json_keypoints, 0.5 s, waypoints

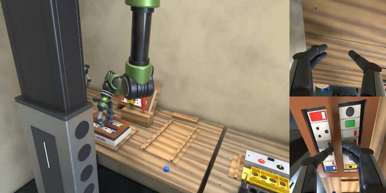R 221 71 76, -1 2 -100, 100 -2 -1, 19, tips 0 -19 145, 12 17 146, -12 17 146. L 471 470 123, 0 0 -100, 9 -100 0, 54, tips 0 36 146, 12 -34 147, -12 -35 147. Base. Camera -527 -574 676, 80 44 -41, 49 -87 3
{"right": {"points": [222.1, 68.5, 196.5, 201.8, 71.3, 76.6, 240.5, 70.6, 76.3], "thumb": [0.0, -18.7, 145.3], "index": [11.5, 16.8, 146.2], "middle": [-11.5, 17.4, 146.3]}, "left": {"points": [471.0, 470.1, 243.3, 474.2, 433.4, 123.3, 467.6, 506.8, 123.3], "thumb": [0.0, 36.2, 145.7], "index": [11.5, -34.2, 146.6], "middle": [-11.5, -35.0, 147.0]}, "base": [0.0, 0.0, 0.000]}

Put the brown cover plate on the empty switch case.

{"right": {"points": [222.0, 68.7, 196.7, 193.8, 71.6, 76.9, 248.4, 70.6, 76.5], "thumb": [0.0, -26.7, 145.3], "index": [11.5, 25.5, 146.3], "middle": [-11.5, 25.7, 146.4]}, "left": {"points": [471.0, 470.2, 243.2, 474.2, 433.5, 123.2, 467.7, 506.8, 123.2], "thumb": [0.0, 36.4, 145.6], "index": [11.5, -33.8, 146.8], "middle": [-11.5, -35.1, 146.9]}, "base": [-0.1, 0.0, 0.000]}
